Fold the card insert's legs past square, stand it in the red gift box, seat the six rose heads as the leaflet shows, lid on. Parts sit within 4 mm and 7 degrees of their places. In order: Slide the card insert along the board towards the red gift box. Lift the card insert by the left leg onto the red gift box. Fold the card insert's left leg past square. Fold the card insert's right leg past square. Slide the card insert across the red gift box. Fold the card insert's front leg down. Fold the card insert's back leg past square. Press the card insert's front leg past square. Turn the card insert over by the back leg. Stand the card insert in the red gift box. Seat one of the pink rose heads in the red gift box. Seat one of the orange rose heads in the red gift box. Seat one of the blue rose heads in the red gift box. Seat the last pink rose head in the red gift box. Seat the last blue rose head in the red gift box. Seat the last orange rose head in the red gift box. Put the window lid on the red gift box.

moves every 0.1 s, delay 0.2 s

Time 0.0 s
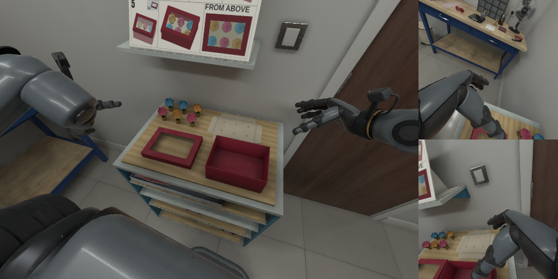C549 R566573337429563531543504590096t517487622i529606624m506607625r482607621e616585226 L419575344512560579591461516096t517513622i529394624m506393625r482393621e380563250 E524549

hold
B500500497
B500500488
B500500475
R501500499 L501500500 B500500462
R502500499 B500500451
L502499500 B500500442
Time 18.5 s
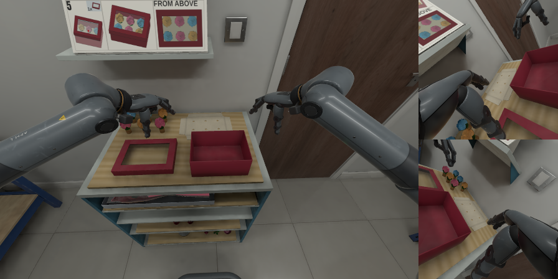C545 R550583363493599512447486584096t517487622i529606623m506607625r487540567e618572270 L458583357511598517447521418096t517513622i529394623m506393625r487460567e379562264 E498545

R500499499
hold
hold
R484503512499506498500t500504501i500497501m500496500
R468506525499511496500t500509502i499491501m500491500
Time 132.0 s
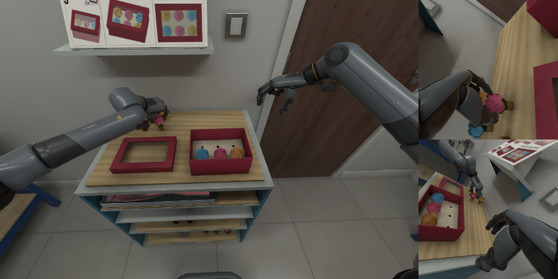C545 R556575374485598509415483549066t517505623i527588625m506588625r487540566e615559281 L443607394476590537432512427026t516484624i526426625m506456575r487460566e391565283 E498545

L500497499i499510498m500500497r500500497
L500484499t501488498i499511498m500500497r500500497e498488502
L500468497m500500497
L501462484t502489498m500500497r500500497
L502464469
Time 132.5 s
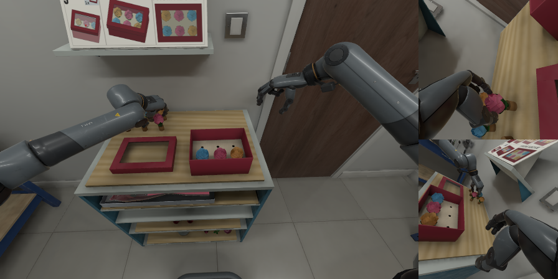C545 R556576374485598508415483549066t517505623i527588625m506588625r487540566e615560281 L443602393476590537433512427024t516482624i526427625m506456570r487459562e391563283 E498545

L504469460i499512498m500500497r500500497
L509473459
L523479467499501500500
L537483476m500500497r500499498
L546487483
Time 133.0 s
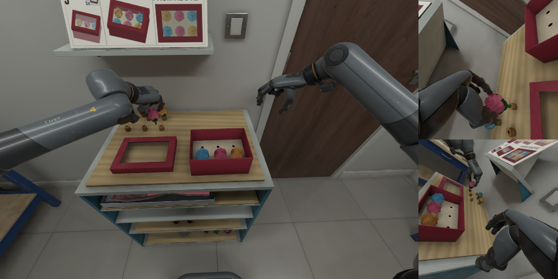C545 R556575374485598509415483549066t517505623i527588625m506588625r487540566e615560281 L446585377476590537433512427024t516482623i526428625m506456566r487459558e383554275 E498545

L549490486
L550492487t503489499m500499499r500498499
L549494487e522503526
L550497487
L550499487
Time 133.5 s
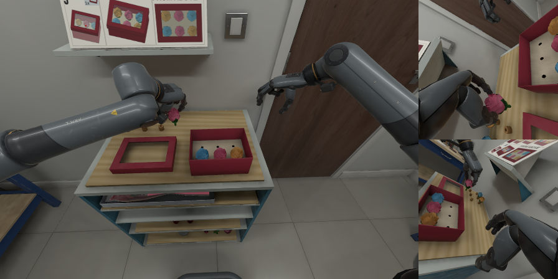C545 R556576374485598509415483549066t517505623i527588625m506588625r487540566e615559281 L471579368476590537432512428024t516482623i526428625m506455563r486458556e390555283 E498545

L550500487
L549500487
L549502487
L546507488
L532522491e523509510
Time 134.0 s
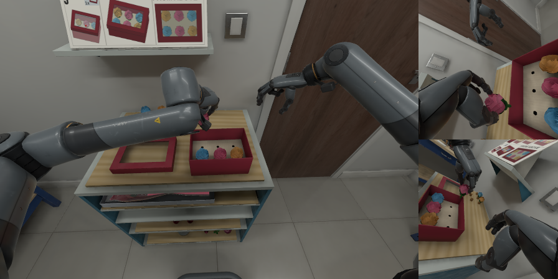C545 R556576374485599509415483549066t517505623i527588625m506588625r487540566e615559281 L497579361476590537432512428025t517483624i526428625m506455563r486457556e406558298 E498545

L516535496e510513502
L504528499
L500511500
L500502499
hold
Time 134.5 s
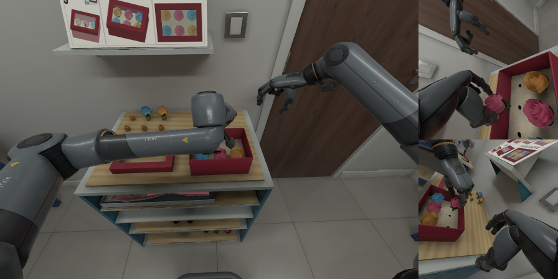C545 R556575374485598508415483549066t517505623i527588625m506588625r487540566e615559281 L509590358476590537432512427025t517483624i526428625m506455563r486457556e417562302 E498545

hold
hold
L500509500
L500518500
L500519499
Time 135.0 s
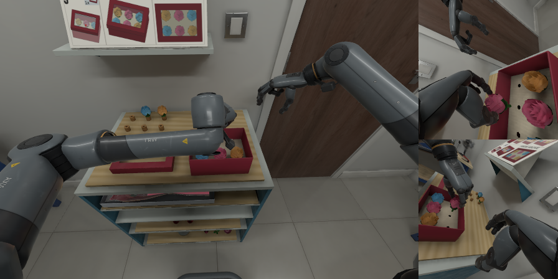C545 R556575374485598509415483549066t517505623i527588625m506588625r487540566e615559281 L509590358476590537432512428025t517483624i526428625m506455563r486457556e416563302 E498545

L500514500
L500511500
L500512500
L499514500
L499514500
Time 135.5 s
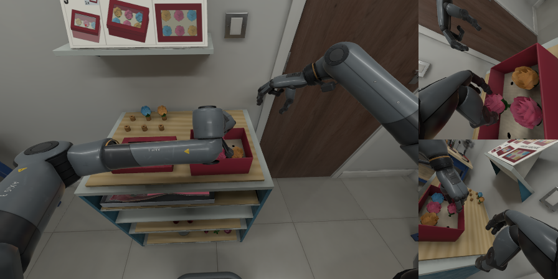C545 R556575374485598509415483549066t517505623i527588625m506588625r487540566e615559281 L509599358476590537432512428025t517483624i526428625m506455563r486457556e416567301 E498545

L500509500
hold
hold
hold
Lt501494499i500505499
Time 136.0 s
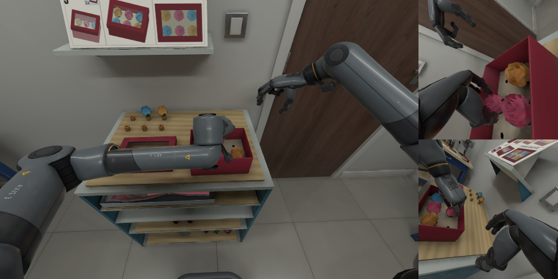C545 R556575374485598509415483549066t517505623i527588625m506588625r487540566e615559281 L509604358476590537432512428025t517483624i526428625m506455563r486457556e416569300 E498545

Lt500501500i500501500
Li500499500
Lt500502500i500498500
Lt500502500i500498500
Lt500503500i500497500
hold
Lt501500500i500497500m500501505r500502504
L499488500t500498500i500499500m500500506r500503506
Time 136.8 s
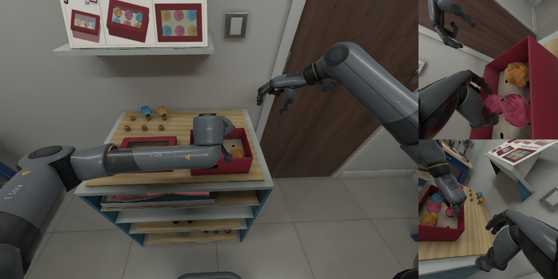C545 R556575374485598509415483549066t517505623i527588625m506588625r487540566e615559281 L509604358476590537432512428030t516486624i526424625m506455563r486457556e416569300 E498545

L498467500m500500506r500502507e499482505
L488459503499499500500t500498500m500500506r500501506
L470471509498498499500m500501505r500500505
L456486514498497498500m500501505
L449495517499496497500
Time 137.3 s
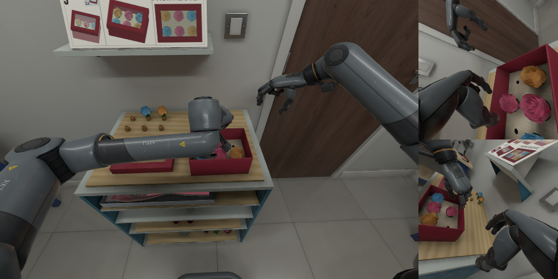C545 R556576374485598509415483549066t517505623i527588625m506588625r487540566e614559281 L505592359476590536433511427029t516485624i526423625m506456571r487460564e414564301 E498545

L449499517499497497500
L449500516498497498500e468492476
L449500516498496498500e471490476
L449500517499496497500e475490477
L449501517499497497500
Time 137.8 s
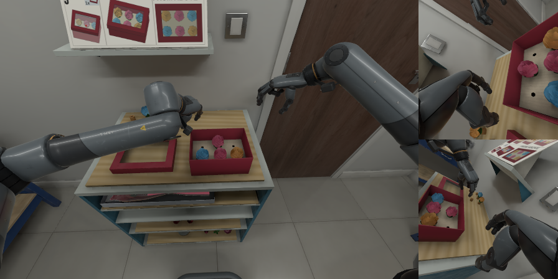C545 R556576374485598509415483549066t517505623i527588625m506588625r487540566e615560281 L479590368478592532438512423028t516484624i526423625m506456575r487459566e397561290 E498545

L448501517498497498500
L448500517498496498500
L449500516498496498500
L448500516499496498500
L448500517499496497500
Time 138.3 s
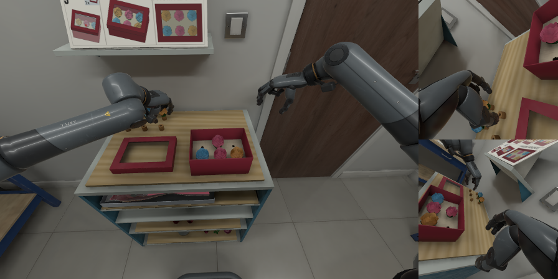C545 R556575374485598509415483549066t517505623i527588625m506588625r487540566e615559281 L454590376481594528443512419028t516484624i526423625m506456575r487459566e386556279 E498545

L451502520498497497500
L455504525499497498500
L466508534499497499500e509501514
L481513543
L492516548
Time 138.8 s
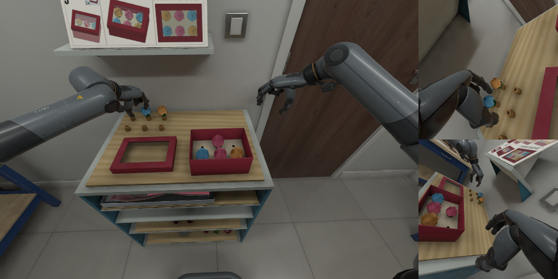C545 R556575374485598509415483549066t517505623i527588625m506588625r487540566e615559281 L426592388484596524449513415028t516484624i526423625m506456575r487459566e383553274 E498545

L498518549
L500514538501500500500
L501507519
L501501505
hold
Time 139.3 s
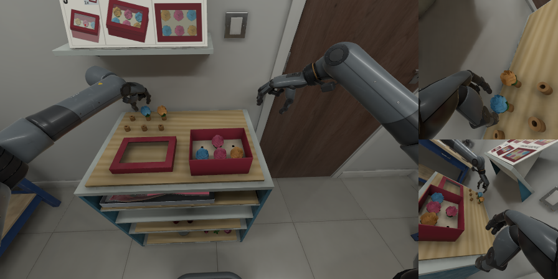C545 R556576374485598508415483549066t517505623i527588625m506588625r487540566e615559280 L422600410484596523450512414028t516484624i526423625m506456575r487459566e397557290 E498545

hold
hold
hold
L500500500
L500503503t500504500i500496500
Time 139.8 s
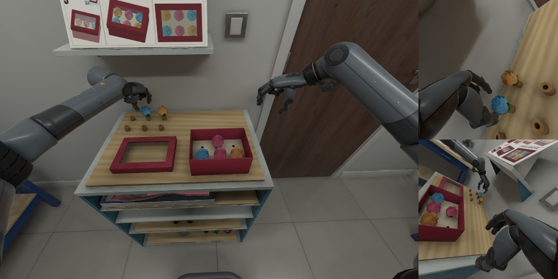C545 R556575374485598509415483549066t517505623i527588625m506588625r487540566e615559281 L422599410484596524450513415028t516484624i526423625m506456575r487459566e398558292 E498545

L500510508
L500516509500501500500
L500518505
L500514501
hold
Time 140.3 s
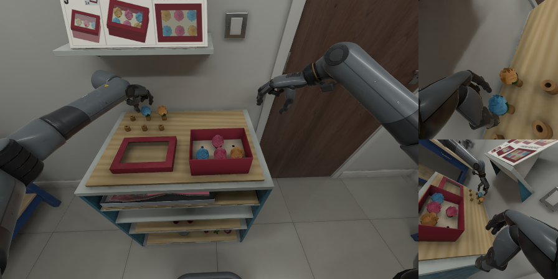C545 R556575374485598509415483549066t517505623i527588625m506588625r487540566e615559281 L422604413484596524449512415034t516488624i527419625m506456575r487459566e401559294 E498545

hold
L500499500
hold
Lt500494500i499505500
hold
Li499505500
